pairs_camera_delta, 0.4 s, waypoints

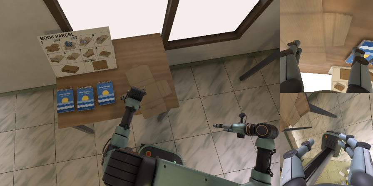R 460 192 1005, -46 9 88, 87 22 43, 65, tips 0 -41 146, 12 40 147, -12 40 147. L -41 13 1139, -9 2 100, -96 27 -9, 126, tips 0 78 144, 12 -75 146, -12 -75 146. Base. Camera 1151, 2 -32 -95

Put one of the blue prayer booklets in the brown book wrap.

R: position x=+0 y=+0 z=+0 grip=+1 thumb thumb_x=+0 thumb_y=+0 thumb_z=+0 index index_x=+0 index_y=+0 index_z=+0 middle middle_x=+0 middle_y=+0 middle_z=+0 | L: position x=-97 y=-17 z=+2 rotation rx=-3.0 ry=+1.4 rz=+3.0 grip=-9 thumb thumb_x=+0 thumb_y=-10 thumb_z=+2 index index_x=+0 index_y=+10 index_z=+1 middle middle_x=+0 middle_y=+9 middle_z=+1 | base forward=+0 left=+0 turn_left=+0.0
